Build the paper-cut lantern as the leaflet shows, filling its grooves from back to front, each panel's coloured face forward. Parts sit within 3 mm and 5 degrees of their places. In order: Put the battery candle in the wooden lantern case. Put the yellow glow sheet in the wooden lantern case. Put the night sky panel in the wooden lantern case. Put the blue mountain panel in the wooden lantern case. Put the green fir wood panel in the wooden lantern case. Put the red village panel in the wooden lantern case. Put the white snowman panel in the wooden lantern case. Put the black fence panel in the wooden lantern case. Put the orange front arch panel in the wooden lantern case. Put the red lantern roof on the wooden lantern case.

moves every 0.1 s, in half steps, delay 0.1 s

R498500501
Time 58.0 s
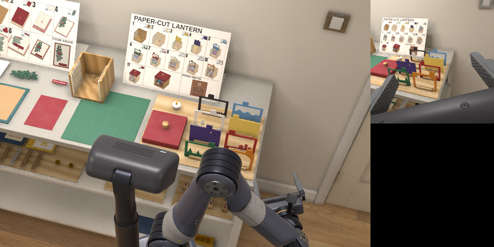C548 R586814479492512599596475511110e535744434

B503502499
B510506496
B521512492
B531519487
B540524484
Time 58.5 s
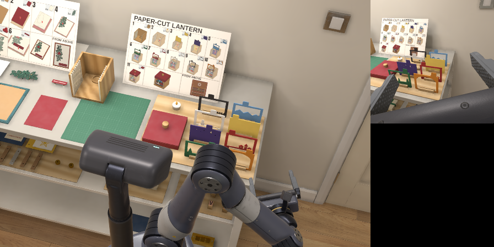C548 R582814482494512599596475509110e531744437

B546527482
B551530479
B555532477
B557533477
B555532478
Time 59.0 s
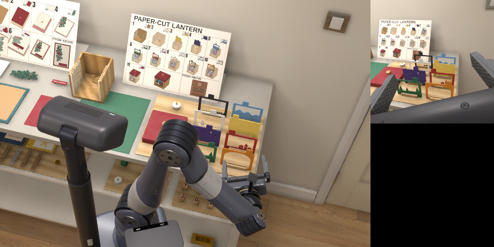C548 R561814498502512599597475502110e509744455

B551530480
B546527482
B539523484
B531519487
B521513491
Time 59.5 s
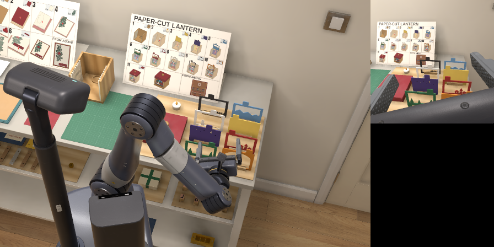C548 R544814513509512599597475495110e487744475

B511507496
hold
R503500498
hold
hold
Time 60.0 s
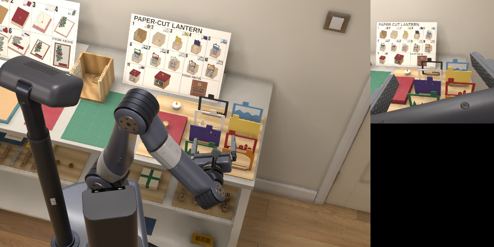C548 R542814515510512599597475494110e483744480

hold
R498494501
R498482501e500482500
R500466500e502464499
R501454502e498456501
R500448503e492456503
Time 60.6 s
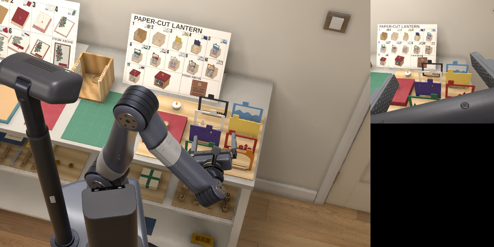C548 R542810516510512599597475494110e483740480

R498452501e494458502
R498458501e500458500
R500462500e502460499
R500462500e503460498
R498472501e512462496
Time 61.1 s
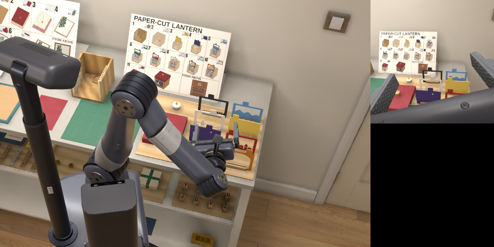C548 R542797516510512599597475494110e482729481

hold
hold
hold
hold
hold
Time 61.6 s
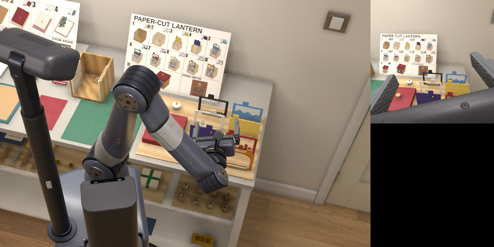C548 R542794516510512599597475494110e483724480

R492510519491494502460
R483524538481488505460
R479534551474484505460
R475540557471482505460
R474542558470480503460
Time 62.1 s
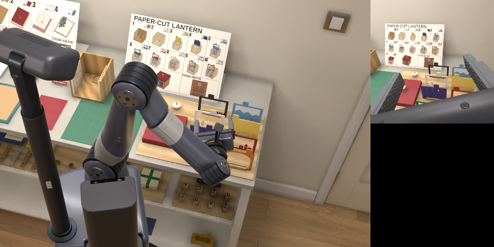C548 R539798522502524597597477504087e482723483

R472540556470478500460
R472540556469478499460
R474540555469478496464
R474540555471478495500
R474540555471478492500
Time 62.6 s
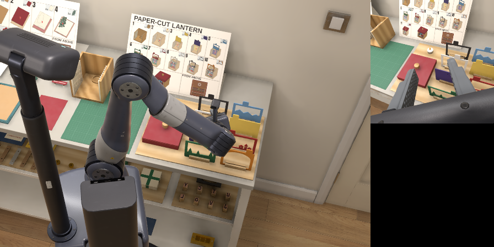C548 R532810538483550585594483530042e480722490

R474540555473478491500
R475540557473476488500
R476542558475476484500
R476542558477476483500
R476540558478478481500
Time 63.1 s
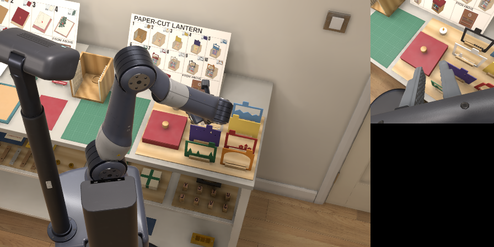C548 R526822554472573563583485554024e481723498

R477542563480478480500
R477542565483478478500
R476544568483478475500
R476544568485478474500
R476546571489478473500
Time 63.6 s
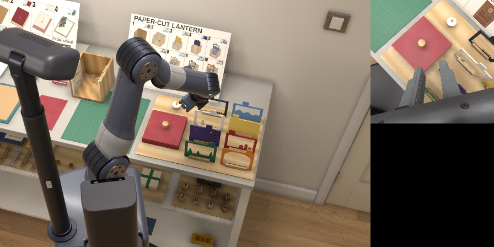C548 R521834572477588542566482573024e483725509

R477546575492478473500
R476548581495478471500
R476550584499480468500
R477554585500480470500
R480562583502482473500
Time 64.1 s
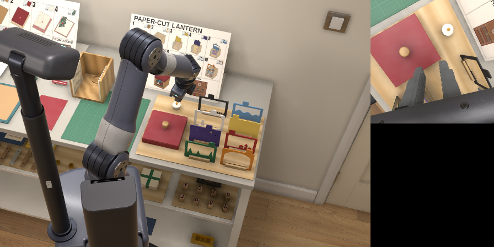C548 R515847593494595531543474587024e483731526

R485574576503484475500
R491582564502488483500
R497586552498492491500
R501576537498494497500
R501554522497498500500
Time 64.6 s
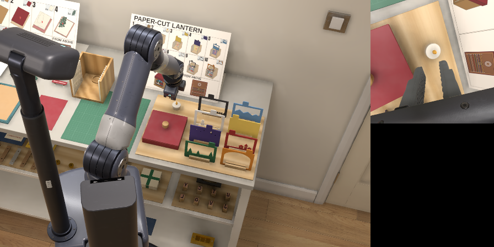C548 R512868613508595531525468591024e484745548

R500528507
R502508499500500500500
R502498496
hold
hold
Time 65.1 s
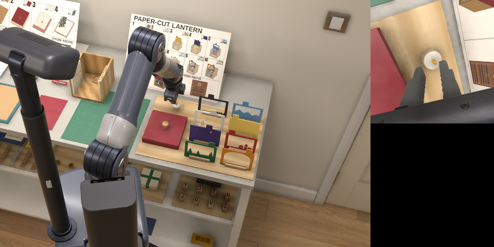C548 R512876616508595530523469592024e486751553

hold
hold
R500498497
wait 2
R506516505
R513532510
R511536512
R506528508
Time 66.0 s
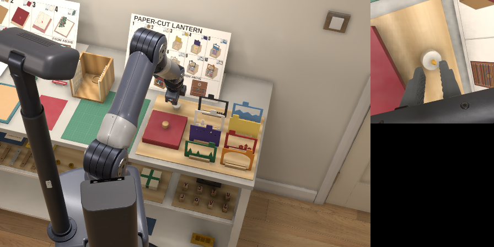C548 R514879617508595530524469592024e487754555

R502524506
R502518506
R500510503
R500502500
hold
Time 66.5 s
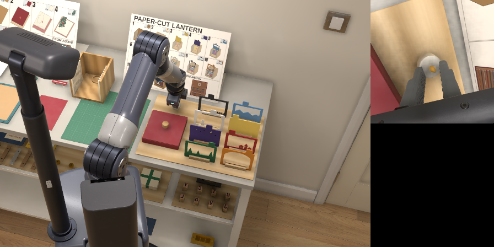C548 R515885619508595530523469592024e489759558

R500500497500500500496
hold
R499498498
R500498500500500500496
hold
R499498498502500499496
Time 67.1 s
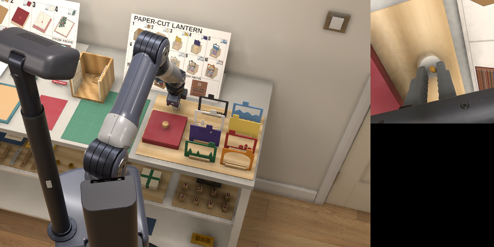C548 R515886620508595530523469592016e489759559

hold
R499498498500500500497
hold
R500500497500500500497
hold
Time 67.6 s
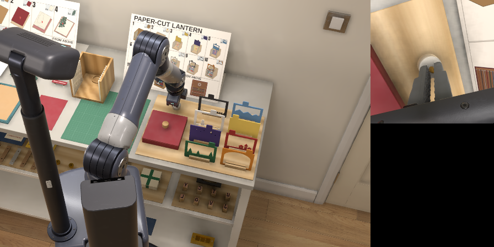C548 R514885620508595530523469592009e489759559

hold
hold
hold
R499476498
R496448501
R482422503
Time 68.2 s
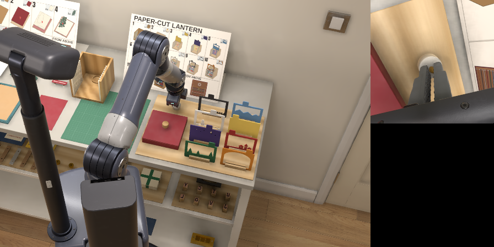C548 R514884619508595530523469592008e488758558

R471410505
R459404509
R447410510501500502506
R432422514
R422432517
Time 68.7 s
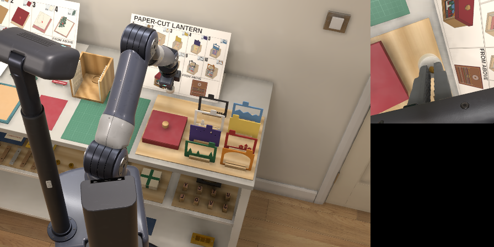C548 R506861622508595530524469592009e479744548

R410448521
R405464520498498501500
R401480522
R397490523
R397498523
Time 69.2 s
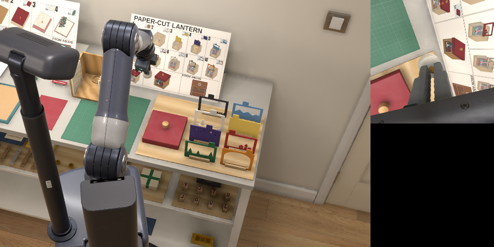C548 R482848628508595530523469592009e466739545

R397498523
R395498524
R397498523
R397500523
R399500522
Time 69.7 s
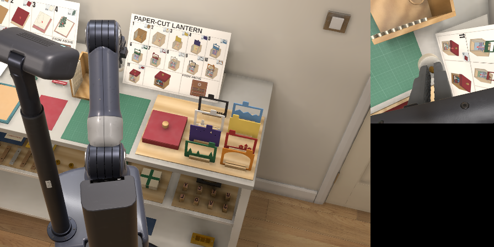C548 R453848636508595530523469592009e453742549

R399502522500500503500
R406502521
R423504518
R447506510
R472504503
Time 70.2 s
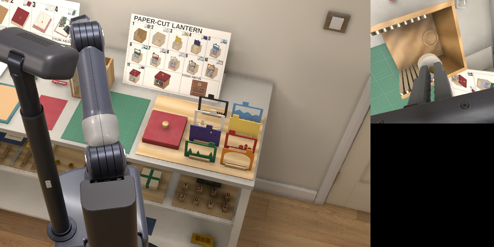C548 R428849643508595530524469592009e441749554

hold
hold
hold
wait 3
R504498499
hold
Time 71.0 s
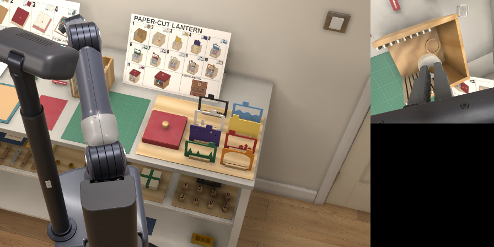C548 R424850644508595530524469592009e439750555

hold
hold
R509522508
R519546518
R521566524
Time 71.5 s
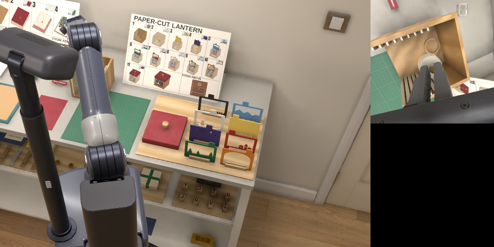C548 R425853645508595530523469592009e439751556

R517572525
R512576526
R511574524
R507562520
R505546514
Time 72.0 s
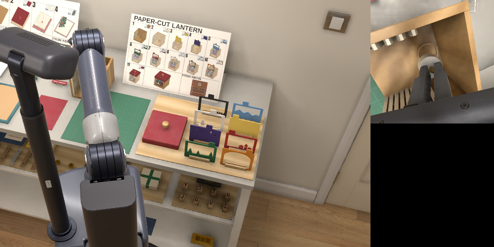C548 R429873652508595530524469592009e439765567

R503522508
hold
hold
hold
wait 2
R500508500
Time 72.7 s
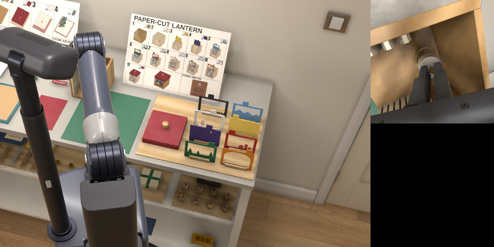C548 R430878654507595530523469592009e439770570

R500518503
R500520503
R500516500
R500512497
R502508499
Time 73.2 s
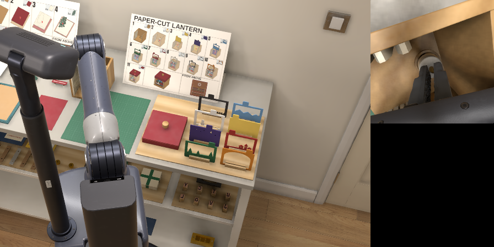C548 R429882655507595530523469592009e439773571

R502506499
hold
hold
hold
R500498497500500500510
R500498497500500500509
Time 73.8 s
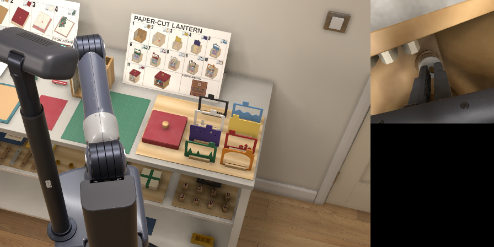C548 R429883655507595530523469592009e439774571

hold
hold
R501486494
R499462488
R496434478
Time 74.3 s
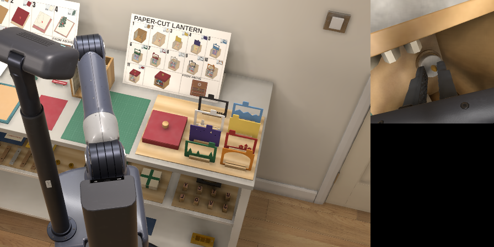C548 R429883654508595530523469592018e439773571

R495412471
R497404467
R501400464
R524418462497500500500
R558446461494500499500
